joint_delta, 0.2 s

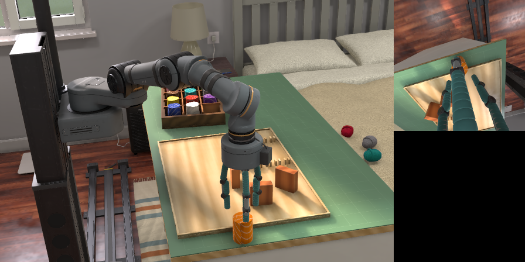R joints 35 26 64 38 -28 93 -25, 431 -535 100, 0 1 -100, -90 -43 -1, 70. Torso joints 799. Base. Camera 158 -1614 861, 14 89 -44, 98 -18 -5

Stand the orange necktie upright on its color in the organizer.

R491511510505508481506500 B500500500
